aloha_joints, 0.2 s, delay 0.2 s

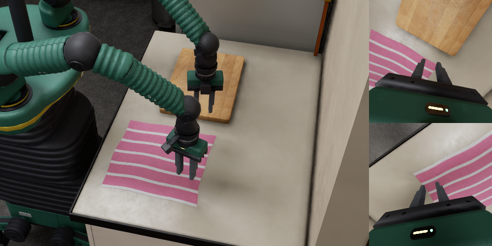R joints 12 57 20 79 -23 48 -59, 585 -192 805, -1 0 -100, -96 27 1, 32. L joints -5 56 15 75 -16 51 -52, 580 71 823, -1 0 -100, 97 26 -1, 34. Torso joints 612. Base. Camera 819 -1218 2070, -16 69 -71, 97 23 0
[-0.079, 0.985, 0.262, 1.304, -0.276, 0.898, -0.905, 0.31, 0.215, 1.002, 0.357, 1.372, -0.403, 0.841, -1.035, 0.29, 0.612, 0.000, 0.000, 0.000]

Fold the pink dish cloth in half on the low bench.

[-0.174, 1.278, 0.301, 0.880, -0.342, 1.019, -1.108, 0.31, 0.248, 1.202, 0.401, 1.091, -0.465, 0.936, -1.344, 0.29, 0.612, 0.000, 0.000, 0.000]
